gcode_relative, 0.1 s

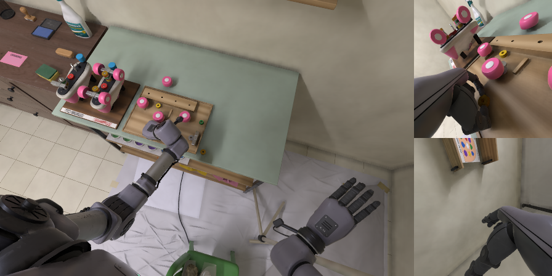R 444 -255 299, 75 -49 -44, 58 16 80, 96, tips 15 -12 123, 26 105 124, 5 106 125, -16 106 122, -40 102 103. L 384 407 5, 1 0 -100, 0 -100 0, 10, tips 15 -28 108, 22 -62 109, 5 -44 65, -12 -41 58, -27 -39 52. Base. Head 33 69. Camera 207 30 869, 30 20 -93, 54 -84 0

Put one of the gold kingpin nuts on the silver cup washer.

T2 G91 G1 X1.1 Y0.7 Z7.7 A0.0 B0.0 C0.5 S0.0
